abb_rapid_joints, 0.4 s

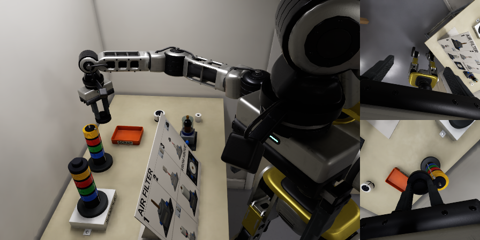R joints 86 72 -75 58 -96 98 -122, 431 -591 1052, 0 1 -100, 96 29 0, 30. L joints 159 18 -130 73 -28 105 -141, 381 132 1372, 0 0 -100, 0 -100 0, 110. Torso joints 472. Base. Camera 575 255 1655, -38 -68 -62, -86 51 -3
T_ROB_R: MoveAbsJ [85.6,72.0,-75.1,57.6,-96.4,98.4,-121.6], vmax, fine, tool0;
T_ROB_R: g_MoveTo 30.5;
T_ROB_L: MoveAbsJ [159.4,17.8,-129.6,73.3,-28.0,104.5,-140.5], vmax, fine, tool0;
T_ROB_L: g_MoveTo 110.0;
Set_torso [472.1];
Set_base [0.0,0.0,0.0];

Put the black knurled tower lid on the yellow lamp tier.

T_ROB_R: MoveAbsJ [90.5,54.4,-76.6,27.2,-102.1,96.6,-150.5], vmax, fine, tool0;
T_ROB_R: g_MoveTo 0.2;
T_ROB_L: MoveAbsJ [159.4,17.9,-129.6,73.4,-28.0,104.6,-140.5], vmax, fine, tool0;
Set_base [-0.2,0.0,0.0];
